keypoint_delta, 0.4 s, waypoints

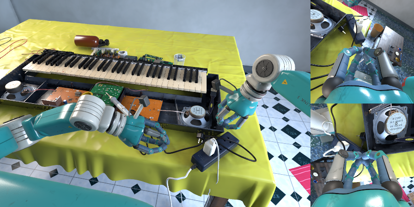R 216 447 421, -32 95 7, 87 26 42, 5, tips 0 -10 119, 7 0 117, 0 8 118, -7 0 117. L 30 441 339, 87 50 -1, 45 -79 -43, 8, tips 0 11 123, 10 0 123, 0 -10 123, -10 0 123. Camera 559, 1 66 75, 100 -2 0

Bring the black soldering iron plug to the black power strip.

R567559477403426508417458536t500492505i511500506m500511506r489500506 L500500500498504502502497498t500501500i499500500m500500500r501500500
